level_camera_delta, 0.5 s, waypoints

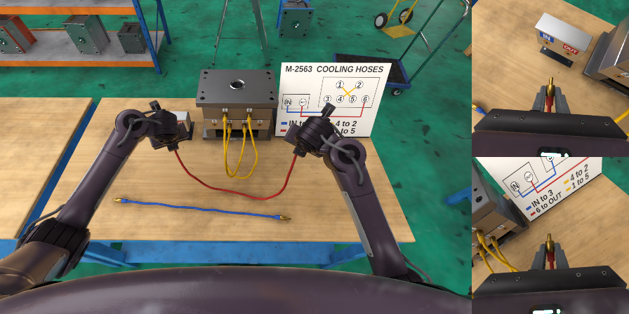R 207 543 411, 16 84 51, 87 12 -48, 17. L -226 601 464, -19 88 44, 92 1 40, 17. Base. Head 0 56. Camera 1569, 0 83 55, 100 0 0

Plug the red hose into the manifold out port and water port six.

R404524565501445506484 L494517521499543499483
